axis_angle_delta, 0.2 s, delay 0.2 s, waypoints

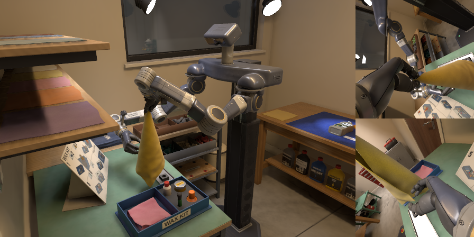R 508 -78 992, -71 56 -42, 67 72 -16, 27, tips 15 26 124, 24 69 126, 7 68 125, -10 40 66, -21 39 60. L 502 -15 1209, 23 -52 -82, 92 40 0, 0, tips 14 -39 125, 24 -49 125, 6 -49 125, -10 -43 56, -22 -42 51. Base. Camera 955 988 1576, -49 -80 -35, -85 53 -3

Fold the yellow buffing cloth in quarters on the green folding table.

right position: -1.4 1.4 -0.1; rotation: 0.86 0.47 -0.19 0.1; gripper: 2.9; thumb: 0.0 -0.1 0.0; index: 0.0 0.0 0.0; middle: 0.0 0.0 0.0; ring: 0.0 0.0 -0.1; little: -0.1 0.0 0.0
left position: 0.0 -0.1 0.0; rotation: -0.03 -0.84 -0.54 0.3; thumb: 0.3 -1.7 -0.6; index: -0.3 0.9 -0.4; middle: -0.1 0.7 -0.4; ring: 0.0 0.0 0.0; little: 0.0 0.0 0.0
base: 0.0 0.0 0.0
